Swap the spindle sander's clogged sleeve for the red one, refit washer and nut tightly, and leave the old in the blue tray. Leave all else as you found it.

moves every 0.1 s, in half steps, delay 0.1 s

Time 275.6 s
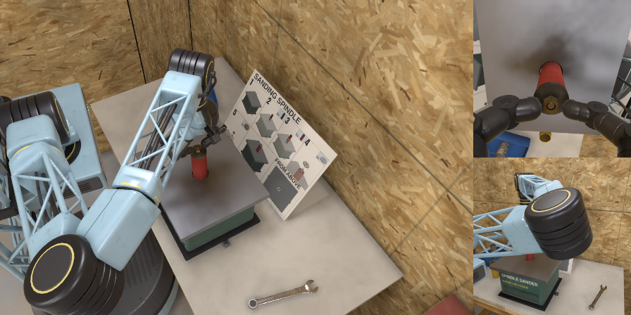C555 R474717416500600500416500445022t500476658i530625657m500521660r470624657e435662308

hold
hold
Rt500503500m500496500
R500500500500502500500t500505500m500495500
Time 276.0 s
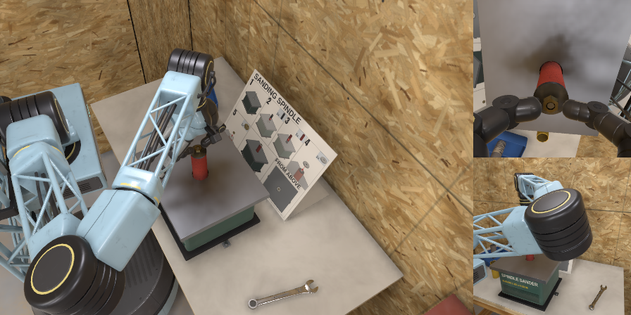C555 R474717416500600500416500445021t500477658i530625657m500521660r470624657e434661308

R500500500500504500500m500495500
R500500500500508500500t500504500m500495500
R500500500500516500500t500503500m500495500
R500500500500526500500t500498500m500495500
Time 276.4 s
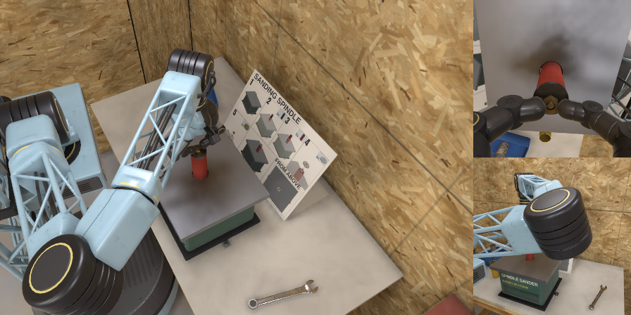C555 R474718416500600500413500451011t500481658i530625657m500515660r470624657e434660308

R498500501500552500500t500499499m500499499e487466505
R499500503500576500500t500502498i500498502m500496497r500498502
R500500504500586500500i500494505m500496497r500496504e476440511
R501500502500588500500t500504499i500493506m500493497r500493505
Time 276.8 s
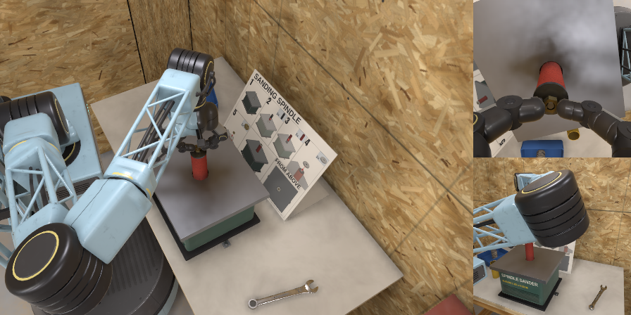C555 R474718416500600500400500499011t500480658i530623658m500515660r470623658e430650309

R501500502500588500500i500493506m500493497r500492506e474438514
R501500502500588500500t500504498i500492506m500492496r500492506
R501500502500588500500t500505498i500492506m500491496r500492505e472438520
R501500502500588500500t500506497i500493505m500490495r500492505
